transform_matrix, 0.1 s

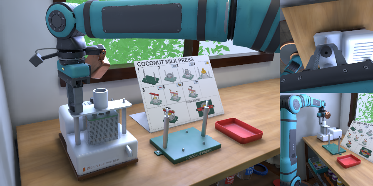R 543 420 1026, 0 0 -100, 99 13 0, 39. Camera -53 550 1265, 83 -46 -32, -48 -88 2
matrix: -0.127 0.992 0.000 0.543 0.992 0.127 0.002 0.420 0.002 0.000 -1.000 1.026; gripper: 0.039

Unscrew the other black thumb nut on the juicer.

matrix: 0.382 0.924 0.000 0.543 0.924 -0.382 0.001 0.421 0.001 0.000 -1.000 1.026
